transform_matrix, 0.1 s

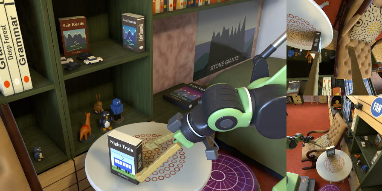R 437 -378 828, 34 -57 -75, 78 62 -12, 96. Camera 776 71 1300, -53 -72 -45, -80 60 -1
matrix: -0.529 0.776 0.345 0.437 0.538 0.620 -0.571 -0.378 -0.657 -0.117 -0.745 0.828; gripper: 0.096

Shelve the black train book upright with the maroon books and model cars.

matrix: -0.404 0.854 0.328 0.415 0.551 0.514 -0.658 -0.397 -0.730 -0.085 -0.678 0.823
